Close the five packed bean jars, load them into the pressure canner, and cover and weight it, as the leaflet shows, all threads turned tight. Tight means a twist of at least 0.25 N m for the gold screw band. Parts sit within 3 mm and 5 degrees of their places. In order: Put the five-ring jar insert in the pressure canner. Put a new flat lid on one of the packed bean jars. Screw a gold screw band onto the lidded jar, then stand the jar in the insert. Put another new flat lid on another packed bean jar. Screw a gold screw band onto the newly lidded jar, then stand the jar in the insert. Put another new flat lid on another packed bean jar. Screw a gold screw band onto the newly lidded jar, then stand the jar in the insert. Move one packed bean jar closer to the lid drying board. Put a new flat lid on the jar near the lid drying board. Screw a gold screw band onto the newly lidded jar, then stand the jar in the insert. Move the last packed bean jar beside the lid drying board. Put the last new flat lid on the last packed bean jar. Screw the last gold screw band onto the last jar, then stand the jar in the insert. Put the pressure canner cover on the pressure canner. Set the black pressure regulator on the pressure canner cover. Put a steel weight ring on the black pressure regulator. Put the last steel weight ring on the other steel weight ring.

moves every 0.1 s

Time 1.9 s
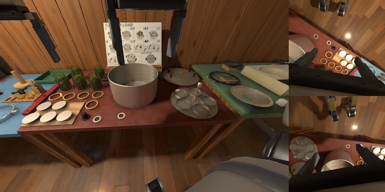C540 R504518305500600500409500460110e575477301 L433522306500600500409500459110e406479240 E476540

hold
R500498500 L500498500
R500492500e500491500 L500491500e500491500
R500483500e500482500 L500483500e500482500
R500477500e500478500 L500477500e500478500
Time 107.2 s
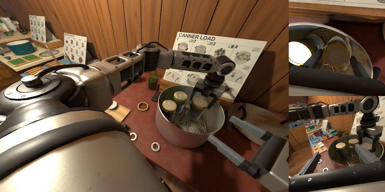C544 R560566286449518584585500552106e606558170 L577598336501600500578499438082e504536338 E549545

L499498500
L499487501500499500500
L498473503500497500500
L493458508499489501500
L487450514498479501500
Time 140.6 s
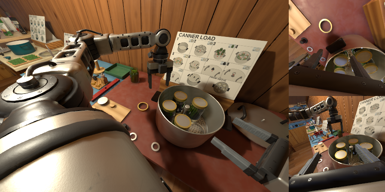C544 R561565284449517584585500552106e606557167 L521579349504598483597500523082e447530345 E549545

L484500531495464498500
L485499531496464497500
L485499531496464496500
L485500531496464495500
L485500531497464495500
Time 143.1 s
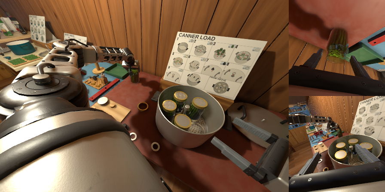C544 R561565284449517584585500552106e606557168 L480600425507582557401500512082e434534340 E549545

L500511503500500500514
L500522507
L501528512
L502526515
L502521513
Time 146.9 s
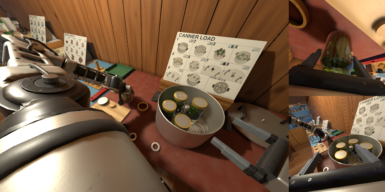C544 R561565284449517584585500552106e606557167 L471614374508582557401500513088e412527323 E549545

L499494497
L498482491
L496467489
L493452491
L479454494497498500500
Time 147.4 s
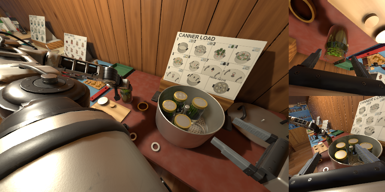C544 R561565284449517584585500552106e606557168 L468598370508582556401500513088e406522315 E549545

L458469495491494501500e480483460
L444486494482489501500e485486465
L441498492473484500500e493493481
L444508490469481499500e499497496
L449520489469481497500e503503508
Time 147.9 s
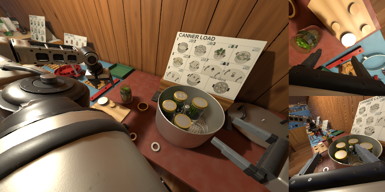C544 R561565284449517584585500552106e606557168 L442594366498597524401501490088e399516301 E549545

L457530490474484496500
L474533495486491497500
L488528498
L497515499
hold
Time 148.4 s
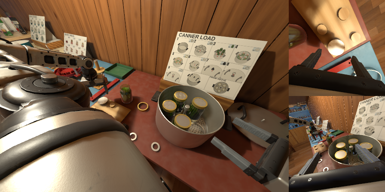C544 R561565284449517584585500552106e606557167 L429607364501600500403501475088e401519306 E549545

L500500500
L500500500
L500504500500500500493
L502515499
L504524499
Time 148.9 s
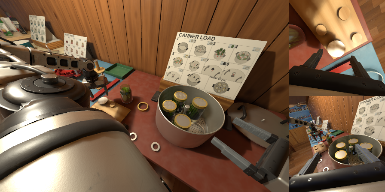C544 R561565284449517584585500552106e606557168 L429610364501600500403501475081e402519308 E549545

L503525500500500501500
L501521500
L500517499
L499512500
L500506500
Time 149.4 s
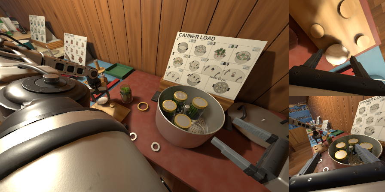C544 R561565284449517584585500552106e606557168 L430621363500600500403500475081e405521313 E549545

hold
hold
hold
L500500500500500500480
hold
hold
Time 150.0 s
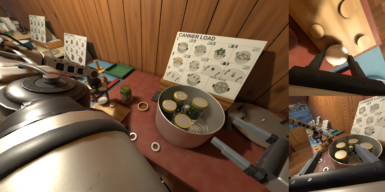C544 R561565284449517584585500552106e606557168 L430621363500600500403500475066e405521313 E549545

hold
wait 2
L500496500
L502486501
L506475502500499500500
L514465504500495500500
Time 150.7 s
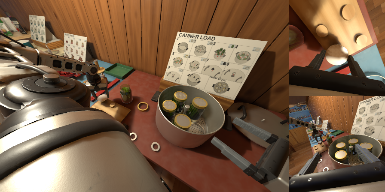C544 R561565284449517584585500552106e606557168 L432614364500600500404500474066e404520311 E549545

L522458506500491500500e496499493
L530458509500488500500
L536461511500486500500
L541465512499486500500
L544468513499486499500
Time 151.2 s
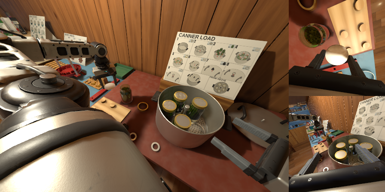C544 R561565284449517584585500552106e606557168 L450592369500600500412500452066e405521314 E549545

L544472514500487499500
L541476513500489500500
L534481510500492500500
L524487507500495500500
L511494503
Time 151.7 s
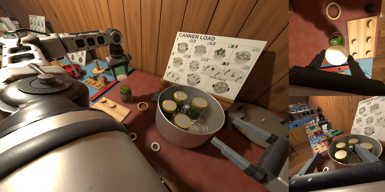C544 R561565284449517584585500552106e606557167 L468582375500600499421500439066e414526326 E549545

hold
hold
hold
L504512496
L507524492
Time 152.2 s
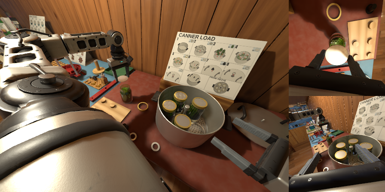C544 R561565284449517584585500552106e606557168 L469585374500600500421500438066e415526326 E549545

L506529493
L504528495
L502521498
L501513499
L500508500501500500500
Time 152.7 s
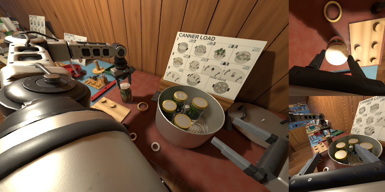C544 R561565284449517584585500552106e606557168 L471597372500600500421500439066e416527327 E549545

L499507500
L500504500
hold
hold
hold
L500500500500500500521
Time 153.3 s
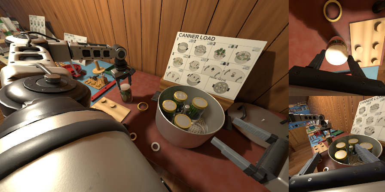C544 R561565284449517584585500552106e606557168 L471598372500600500421500439066e416527327 E549545

hold
hold
hold
L501494499
L504483497
